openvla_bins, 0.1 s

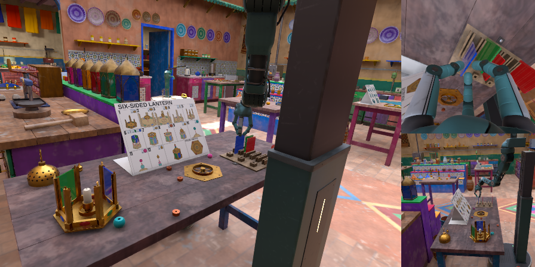R 212 -3 1254, -6 96 28, 66 25 -71, 18, tips 0 -18 152, 15 9 152, -15 9 152. Base. Camera 466, 6 -96 -29

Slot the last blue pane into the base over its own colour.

128 132 129 128 128 128 32 128 128 128 128 128 128 128 128 128 128 128 128
